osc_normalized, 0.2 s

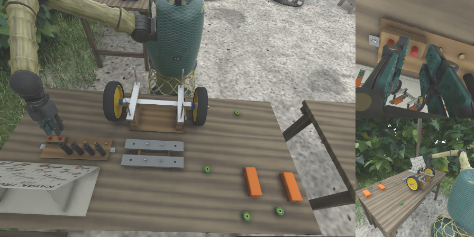R 714 -588 97, 20 -2 -98, 11 99 0, 27. Base. Camera 1142 -130 768, -57 11 -82, 9 99 8

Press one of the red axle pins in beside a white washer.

[0.006, 0.011, -0.095, 0.000, 0.001, 0.014, 0.52, 0.000, 0.000, 0.000]
